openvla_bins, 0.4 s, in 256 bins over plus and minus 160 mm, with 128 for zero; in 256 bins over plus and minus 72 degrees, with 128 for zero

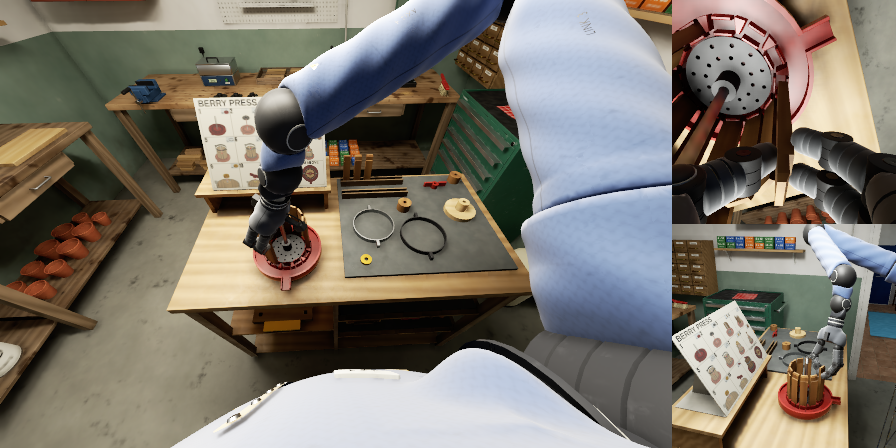R -192 40 612, -35 50 79, -42 67 -61, 7, tips 0 -15 176, 15 15 178, -15 14 178. Base. Head -10 50. Camera 1539, 0 -64 -77

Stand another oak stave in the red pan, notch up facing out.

128 128 129 128 128 128 0 128 128 128 128 128 128 128 128 128 128 128 128 128 128
